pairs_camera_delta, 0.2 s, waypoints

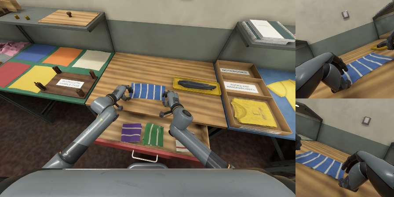R 104 5 701, -28 10 95, 16 -98 15, 26, tips 16 26 123, 25 68 124, 6 68 124, -13 40 66. L -115 -24 723, 41 21 89, -17 97 -15, 25, tips 16 -26 124, 25 -68 124, 6 -67 125, -13 -40 67. Base. Head 0 55. Camera 1405, 0 -57 -82

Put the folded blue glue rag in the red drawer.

R: position x=+9 y=-3 z=-12 rotation rx=-3.5 ry=+1.2 rz=-0.3 grip=+5 thumb thumb_x=+0 thumb_y=-3 thumb_z=+0 index index_x=+0 index_y=+2 index_z=+0 middle middle_x=+0 middle_y=+2 middle_z=+0 ring ring_x=+0 ring_y=+0 ring_z=+0 | L: position x=-4 y=-6 z=-9 rotation rx=-2.4 ry=-1.2 rz=+3.2 grip=+3 thumb thumb_x=+0 thumb_y=+1 thumb_z=+0 index index_x=+0 index_y=-1 index_z=+0 middle middle_x=+0 middle_y=-2 middle_z=+0 ring ring_x=+0 ring_y=+0 ring_z=-1 | base forward=+0 left=+0 turn_left=+0.0 | head pan=+0.2 tilt=+0.1
